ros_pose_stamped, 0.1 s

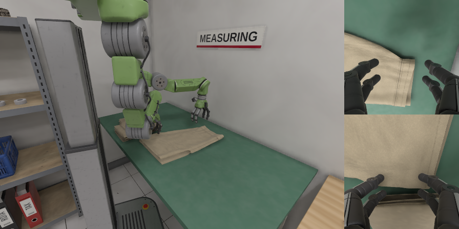R 226 177 44, -5 17 -98, -96 -29 0, 66, tips 18 -42 147, 18 41 147, -18 42 147, -18 -41 147. L 587 187 86, 0 0 -100, 96 28 0, 90, tips 18 53 147, 18 -53 147, -18 -53 147, -18 53 147. Base. Camera 25 -747 566, 32 86 -39, 94 -34 1
right_pose: {position: {x: 0.2256, y: 0.1770, z: 0.0442}, orientation: {x: -0.799, y: 0.594, z: 0.069, w: 0.053}}
right_gripper: {position: 0.0664}
right_thumb: {thumb_x: 0.0183, thumb_y: -0.0417, thumb_z: 0.1471}
right_index: {index_x: 0.0184, index_y: 0.0407, index_z: 0.1467}
right_middle: {middle_x: -0.0184, middle_y: 0.0421, middle_z: 0.1470}
right_ring: {ring_x: -0.0184, ring_y: -0.0407, ring_z: 0.1466}
left_pose: {position: {x: 0.5873, y: 0.1870, z: 0.0863}, orientation: {x: -0.599, y: -0.801, z: 0.002, w: 0.001}}
left_gripper: {position: 0.0898}
left_thumb: {thumb_x: 0.0184, thumb_y: 0.0528, thumb_z: 0.1469}
left_index: {index_x: 0.0184, index_y: -0.0530, index_z: 0.1466}
left_middle: {middle_x: -0.0184, middle_y: -0.0526, middle_z: 0.1470}
left_ring: {ring_x: -0.0184, ring_y: 0.0528, ring_z: 0.1469}
base: {forward: 0.0000, left: 0.0000, turn_left: 0.000}

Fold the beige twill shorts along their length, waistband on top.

right_pose: {position: {x: 0.2303, y: 0.1624, z: 0.0552}, orientation: {x: -0.799, y: 0.594, z: 0.076, w: 0.059}}
right_gripper: {position: 0.0603}
right_thumb: {thumb_x: 0.0183, thumb_y: -0.0402, thumb_z: 0.1466}
right_index: {index_x: 0.0184, index_y: 0.0352, index_z: 0.1462}
right_middle: {middle_x: -0.0184, middle_y: 0.0355, middle_z: 0.1465}
right_ring: {ring_x: -0.0184, ring_y: -0.0351, ring_z: 0.1461}
left_pose: {position: {x: 0.5872, y: 0.1872, z: 0.0862}, orientation: {x: -0.599, y: -0.801, z: 0.002, w: 0.001}}
left_gripper: {position: 0.0903}
left_thumb: {thumb_x: 0.0184, thumb_y: 0.0529, thumb_z: 0.1469}
left_index: {index_x: 0.0184, index_y: -0.0535, index_z: 0.1465}
left_middle: {middle_x: -0.0184, middle_y: -0.0530, middle_z: 0.1470}
left_ring: {ring_x: -0.0184, ring_y: 0.0531, ring_z: 0.1469}
